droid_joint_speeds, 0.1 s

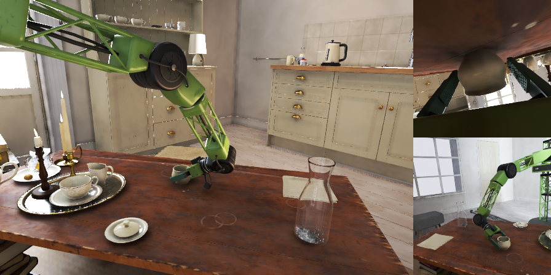R joints -2 100 45 63 72 37, 989 232 457, -19 85 -50, -97 -22 0, 104. Torso joints 707. Base. Camera 298 -600 944, 68 67 -28, 70 -71 2

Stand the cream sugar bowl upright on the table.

[0.14, -0.19, 0.20, -0.10, 0.07, -0.05, 0.00, 0.000, 0.000, 0.000, 0.00]
